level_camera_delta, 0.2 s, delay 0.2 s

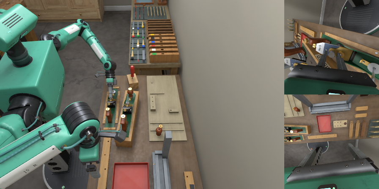R -151 593 251, 0 100 0, 12 0 -99, 110. L -231 1016 871, 1 70 -71, -7 71 70, 32. Base. Camera 1116, -1 76 65, 100 1 0

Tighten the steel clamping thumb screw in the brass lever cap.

L499499501499426574505 B500500500
